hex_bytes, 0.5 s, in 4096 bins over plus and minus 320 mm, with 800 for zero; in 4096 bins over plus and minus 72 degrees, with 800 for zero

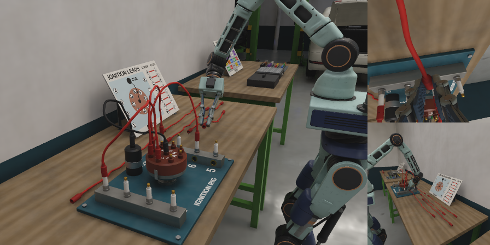R 83 392 1043, -20 70 -68, 97 2 -26, 14. Base. Camera 1328, 0 36 93, 100 0 0

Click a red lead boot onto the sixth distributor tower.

60E9237CD629A5A54BFFE800800800
